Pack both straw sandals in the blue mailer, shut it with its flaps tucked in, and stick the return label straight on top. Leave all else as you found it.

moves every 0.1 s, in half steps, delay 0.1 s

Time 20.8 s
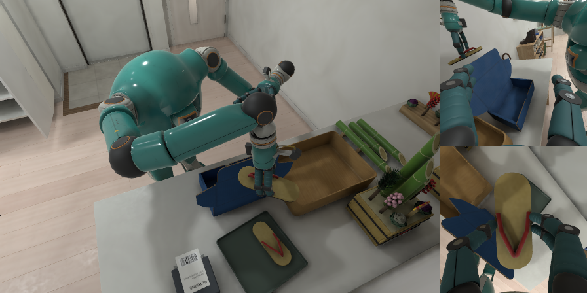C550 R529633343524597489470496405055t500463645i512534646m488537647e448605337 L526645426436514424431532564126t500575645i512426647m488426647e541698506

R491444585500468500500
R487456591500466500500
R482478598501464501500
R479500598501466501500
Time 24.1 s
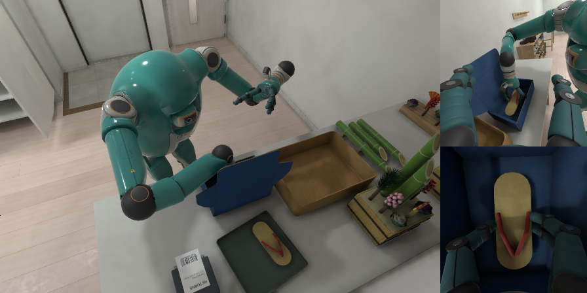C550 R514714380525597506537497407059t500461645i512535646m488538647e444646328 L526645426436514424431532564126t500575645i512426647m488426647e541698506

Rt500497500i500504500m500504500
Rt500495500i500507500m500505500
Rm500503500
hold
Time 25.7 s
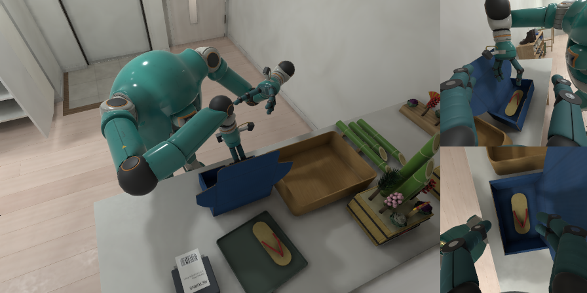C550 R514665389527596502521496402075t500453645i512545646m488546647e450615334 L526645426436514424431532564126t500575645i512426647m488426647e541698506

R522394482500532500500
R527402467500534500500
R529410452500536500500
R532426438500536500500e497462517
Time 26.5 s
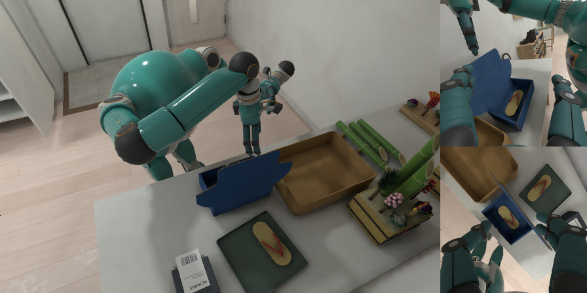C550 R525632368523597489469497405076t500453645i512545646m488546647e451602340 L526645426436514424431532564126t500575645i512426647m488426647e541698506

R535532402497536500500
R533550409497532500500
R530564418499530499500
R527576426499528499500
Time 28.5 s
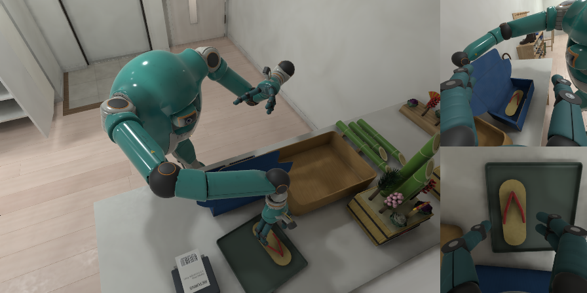C550 R542699328511596476415496447076t500453645i512545646m488546647e462635338 L526645426436514424431532564126t500575645i512426647m488426647e541698506

R502544496
R503542497
R503542497
R502540496
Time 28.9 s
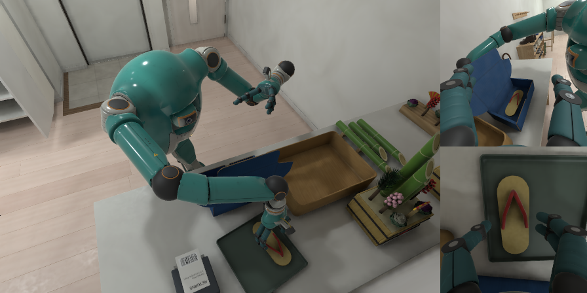C550 R543709327511597476415496447076t500453645i512545646m488546647e463640339 L526645426436514424431532564126t500575645i512426647m488426647e541698506

R500530497500498500500
R501520499t500505500i500496500m500496500
R500516500t500512500i500488500m500488500
R500516500t500512500i500488500m500488500
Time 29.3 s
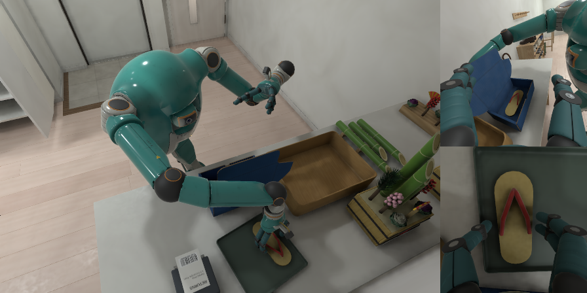C550 R543714326511597476416496446066t500458645i512541646m488542647e464643339 L526645426436514424431532564126t500575645i512426647m488426647e541698506

R500510500t500511500i500489500m500489500
Rt500505499i500497499m500497499
Rt500515497i500490498m500489498
Rt500526493i500482496m500481496
Ri500481496
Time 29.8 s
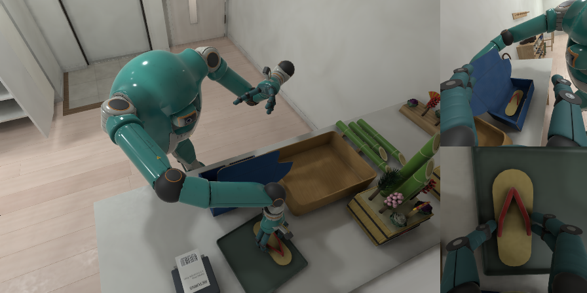C550 R543715326511596476416496446056t500463645i512536646m488538646e464643339 L526645426436514424431532564126t500575645i512426647m488426647e541698506

Rt500528492i500478496m500476495
R499500499i500481497
R500472500
R500438500m500475494
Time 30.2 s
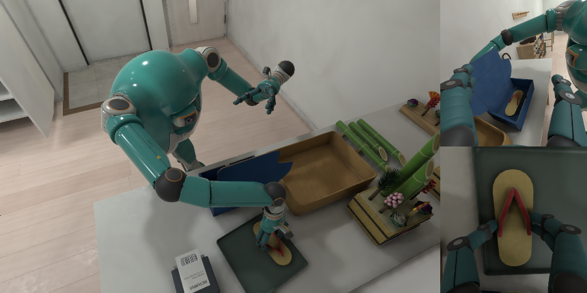C550 R543713326510596476416496446054t500464645i512534646m488538647e464642339 L526645426436514424431532564126t500575645i512426647m488426647e541699506

R503410500501492499500
R504402502500482500500
R504394504500476500500
R503392506501472501500
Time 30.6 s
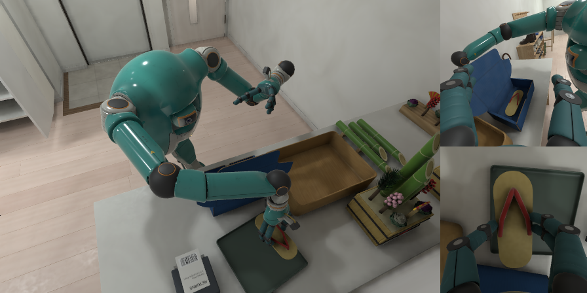C550 R544692327514596477422496437054t500464645i512533646m488538647e461632338 L526645426436514424431532564126t500575645i512426647m488426647e541698506

R501390510501470501500
R501392516500470500500
R501392521500470500500
R498394524500470500500
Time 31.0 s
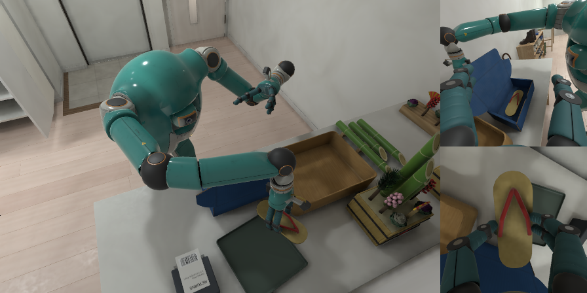C550 R544669330518596481439496421054t500464645i512533646m488538647e459621338 L526645426436514424431532564126t500575645i512426647m488426647e541698506

R496394531500470500500
R493398537501470501500
R491402544501468501500
R488404549500468500500
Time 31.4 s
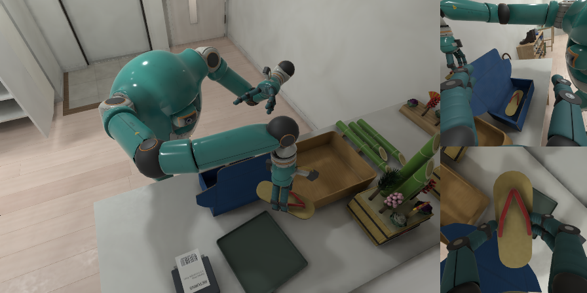C550 R542647338522597486459497409054t500464645i512533646m488538647e458611340 L526645426436514424431532564126t500575645i512426647m488426647e541698506

R484410556500466500500
R481416564500466500500
R476428574501464501500
R470442582501462501500e488466511
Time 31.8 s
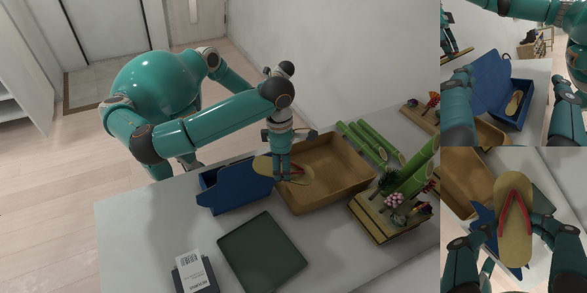C550 R538629352525596492484496401054t500464645i512533646m488538647e457603343 L526645426436514424431532564126t500575645i512426647m488426647e541698506

R463466589500462500500
R458490590500464500500
R454520586501468501500
R453548579501470501500
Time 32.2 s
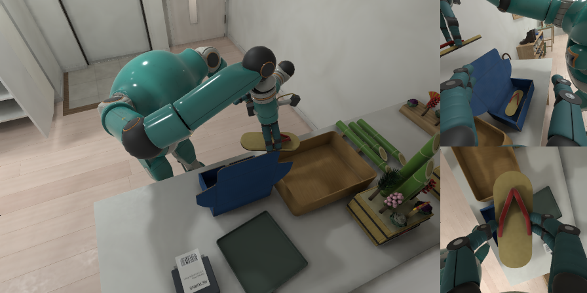C550 R529626371527596498510495401054t500464645i512533646m488538647e453601342 L526645426436514424431532564126t500575645i512426647m488426647e541698506

R456572565501474501500
R460586554504478502500
R463594540504484502500
R466600531501486501500e485538475
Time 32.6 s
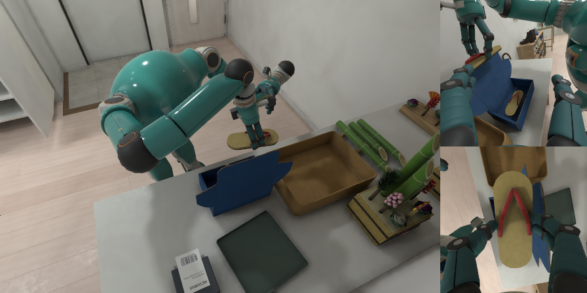C550 R521643383526596503526496404054t500464645i512533646m488538647e450609337 L526645426436514424431532564126t500575645i512426647m488426647e541698506

R469602523500488500500
R471604516501490501500
R474606510503492500500
R476606506503492500500
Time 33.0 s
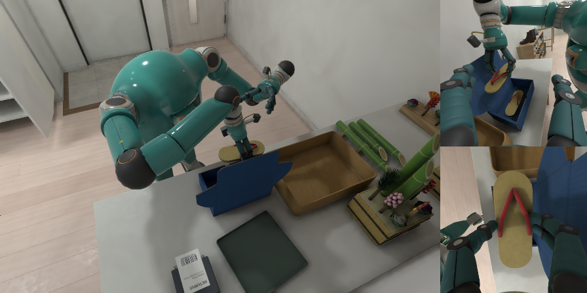C550 R515666387526597505534496406054t500464645i512533646m488538647e448618332 L526645426436514424431532564126t500575645i512426647m488426647e541698506

R476606503500494500500
R479600501500496500500
R487562501
R494520500500498500500
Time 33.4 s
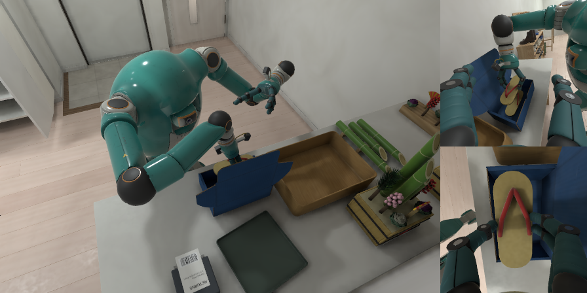C550 R511685387525597506537496407054t500464645i512533646m488538647e446629329 L526645426436514424431532564126t500575645i512426647m488426647e541698506

R499500499
hold
hold
hold
R506524489497500508500e513506505
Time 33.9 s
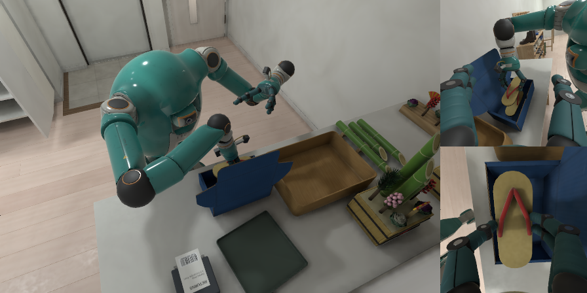C550 R511685387525597506537496407054t500464645i512533646m488538647e446629329 L526645426436514424431532564126t500575645i512426647m488426647e541698506

R512550478494500517500e521512508
R514562474494500520500
R514560474494500517500
R509562481494500511500
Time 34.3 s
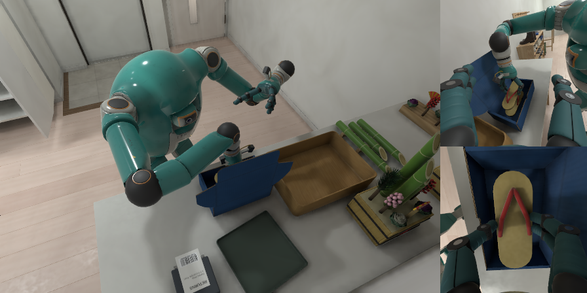C550 R513697382513599502538497407054t500464645i512533646m488538647e451633331 L526645426436514424431532564126t500575645i512426647m488426647e541698506

R506554486t500521495i500486497m500481496
R502544493t500507499i500495499m500493499
R500532497t500499500i500501500m500501500
R500516500t500498500i500502500m500502500
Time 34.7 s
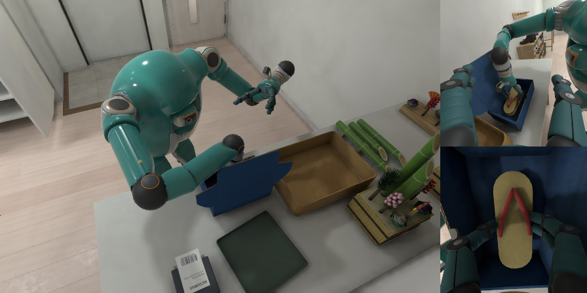C550 R514707380511599500538496407055t500464645i512534646m488539647e452638331 L526645426436514424431532564126t500575645i512426647m488426647e541698506

Rt500497500i500504500m500503500
Rt500496500i500505500m500503500
Rt500494500i500508500m500504500
Rm500502500
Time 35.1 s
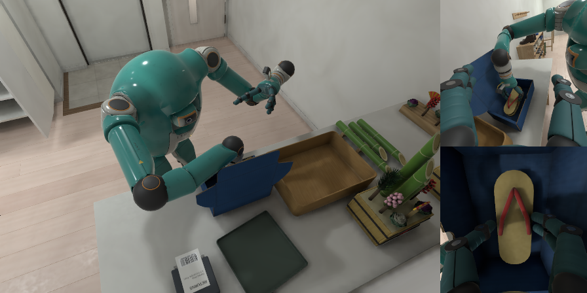C550 R514708380511599500538496407065t500459645i512539646m488543647e452639332 L526645426436514424431532564126t500575645i512426647m488426647e541698506

hold
R500496500 L506500503501498499500t500496500i500504500m500504500
R500470503t500499501 L539496518510492493500t500488500i500512500m500512500
R498442507t500505501i500495501m500496500 L572490534520484487500t500488500i500512500m500512500
